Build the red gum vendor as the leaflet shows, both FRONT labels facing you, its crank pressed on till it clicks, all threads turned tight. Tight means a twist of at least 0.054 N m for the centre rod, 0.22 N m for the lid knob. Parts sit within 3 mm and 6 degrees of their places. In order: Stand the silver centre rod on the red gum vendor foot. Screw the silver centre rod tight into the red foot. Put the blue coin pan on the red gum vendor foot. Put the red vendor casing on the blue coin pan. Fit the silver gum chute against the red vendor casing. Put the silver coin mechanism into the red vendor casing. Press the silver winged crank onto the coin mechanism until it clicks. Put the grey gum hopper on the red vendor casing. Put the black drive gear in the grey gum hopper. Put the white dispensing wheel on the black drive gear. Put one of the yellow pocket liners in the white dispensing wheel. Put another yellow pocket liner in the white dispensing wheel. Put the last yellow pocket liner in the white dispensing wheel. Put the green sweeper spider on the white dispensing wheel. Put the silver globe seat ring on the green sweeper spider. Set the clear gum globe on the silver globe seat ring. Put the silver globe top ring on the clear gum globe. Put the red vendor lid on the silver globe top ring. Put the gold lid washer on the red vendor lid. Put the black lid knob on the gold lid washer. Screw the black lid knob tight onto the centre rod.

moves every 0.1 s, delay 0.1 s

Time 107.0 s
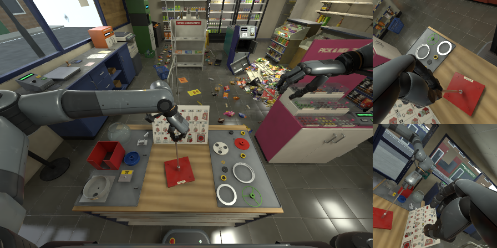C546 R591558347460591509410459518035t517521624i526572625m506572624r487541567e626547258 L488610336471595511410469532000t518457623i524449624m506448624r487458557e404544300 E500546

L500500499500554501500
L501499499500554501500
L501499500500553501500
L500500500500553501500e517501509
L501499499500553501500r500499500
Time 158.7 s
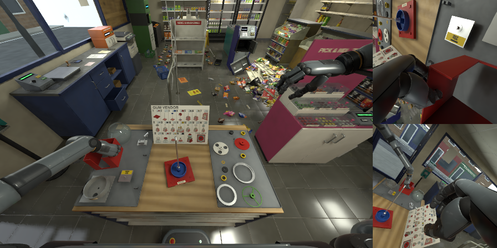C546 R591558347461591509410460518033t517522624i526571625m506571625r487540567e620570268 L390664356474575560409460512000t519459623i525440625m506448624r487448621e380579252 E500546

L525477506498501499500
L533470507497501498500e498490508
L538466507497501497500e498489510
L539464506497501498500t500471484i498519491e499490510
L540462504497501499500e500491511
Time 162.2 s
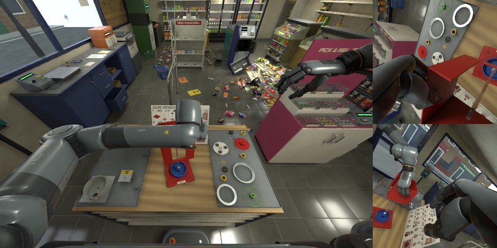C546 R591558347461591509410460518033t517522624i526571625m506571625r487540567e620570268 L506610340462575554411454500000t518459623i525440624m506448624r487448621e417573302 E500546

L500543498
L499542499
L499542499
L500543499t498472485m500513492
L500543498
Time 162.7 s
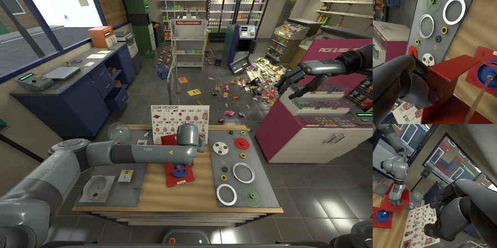C546 R591558347461591509410460518033t517522624i526571625m506571625r487540567e620570268 L506634340462575554411454500000t518459623i525440624m506448624r487448621e417583297 E500546

L500542498501500501500
L500541499
L500541499
L500536499500501501500
L500529499e506508496
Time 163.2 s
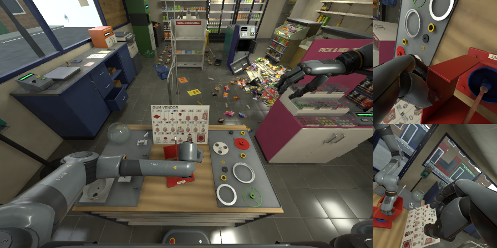C546 R591558347461591509410460518033t517522624i526571625m506571625r487540567e620570268 L506658340461574555411454500000t517459623i525440624m506448624r487448621e419592293 E500546

L500519499e505504498
L500511499e503503499
L500504499e502501500
Le501500501
hold
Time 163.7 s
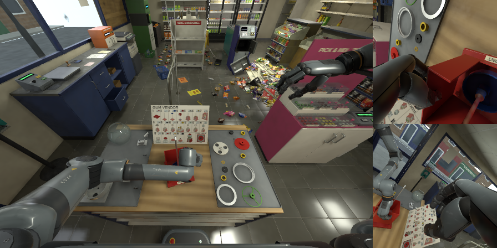C546 R591558347460591509410459518033t517522624i526571625m506571625r487540567e620570268 L506667340462574555411454500000t517459623i525440624m506448624r487448621e421596291 E500546

L500499499
hold
L501501501500499502500
L503503504
L503503505500499502500
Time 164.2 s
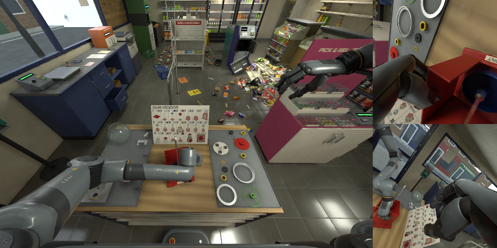C546 R591558347461591509410459518033t517522624i526571625m506571625r487540567e620570268 L506667340461574555411454500000t517459623i525440624m506448624r487448621e422596291 E500546

L502502504500498502500
L501501502500499502500t498472486
L501499500
hold
hold
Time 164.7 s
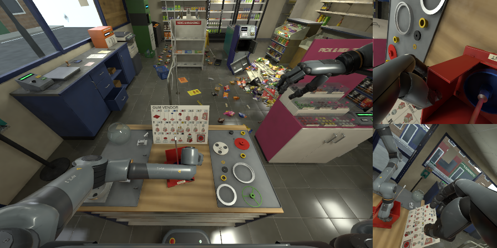C546 R591558347461591509410459518033t517522624i526571625m506571625r487540567e620570268 L507669342459574554412453498000t517459623i525441624m506448624r487448621e424596291 E500546

L500499498
L500501498
L499503498
L500503499
L500501498
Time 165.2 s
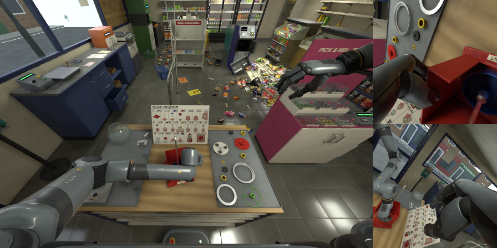C546 R591558347460591509410459518033t517522624i526571625m506571625r487540567e620570268 L506670342459574554412453498000t517459623i525441624m506448624r487448621e424597291 E500546

L501499496
L501499496
L501499496500500502500
L501500496502500502500m500514491
L502501495503500502500
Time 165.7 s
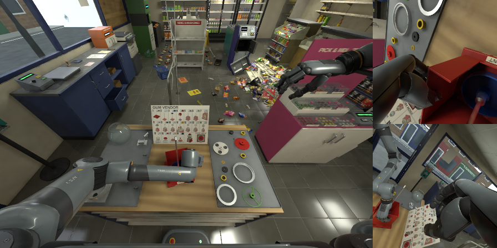C546 R591558347461591509410459518033t517522624i526571625m506571625r487540567e620570268 L507670340459573554412452498000t517459623i525441624m506448624r487448621e425597291 E500546

L500500496502500502500
L498499498501500502500
L497499499
L496499500500500501500
L497498500500500500500
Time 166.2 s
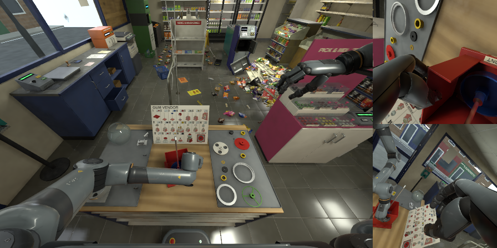C546 R591558347460591509410459518033t517522624i526571625m506571625r487540567e620570268 L506671340458571557413451497000t517459623i525440624m506448624r487448621e425598290 E500546

L497499500500500500500
L498499499501500500500
L499499497501500500500
L499499498500500500500
L499499500500500500500
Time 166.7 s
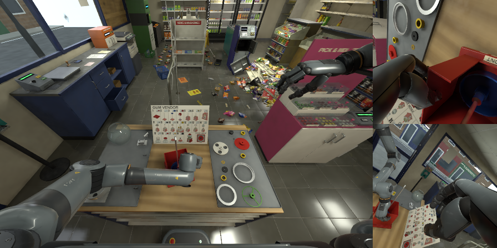C546 R591558347460591509410459518033t517522624i526571625m506571625r487540567e620570268 L505671339460572558411454496000t517459623i525440624m506448624r487448621e423598289 E500546

hold
L500499499500499501500
hold
L500499499500500501500t498473486
hold
hold
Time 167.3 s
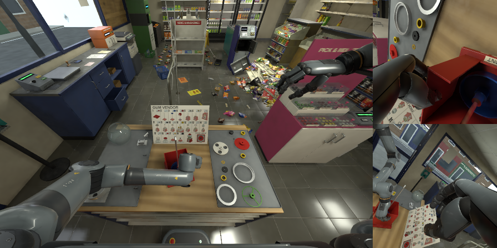C546 R591558347460591509410459518033t517522624i526571625m506571625r487540567e620570268 L505671340461572557411455496000t517459623i525441624m506448624r487448621e422599288 E500546

L500500499500500500500t498486495i499509497m500507496
Lt500500501i500501500m500501500
Lt500501500i500499500m500499500r500499500
Lt500501499i500498500m500498500r500498500
Lt500501499i500498500m500497500r500497500
Lt500502499i500498500m500496500r500496500
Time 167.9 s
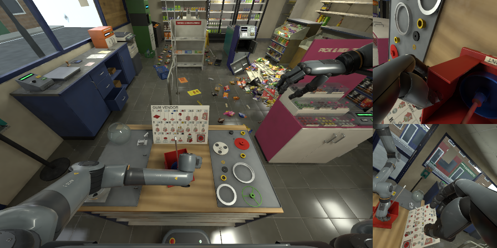C546 R591558347460591509410459518033t517522624i526571625m506571625r487540567e620570268 L505671340461572558411456496003t517462623i525439624m506447624r487447620e422599288 E500546

Lt499510500i501491500m500488500r499489500
Lt499512500i501488500m500488500r499488500
Lt500509501i501492500
Li500499500
L500498500i500504500r500498500
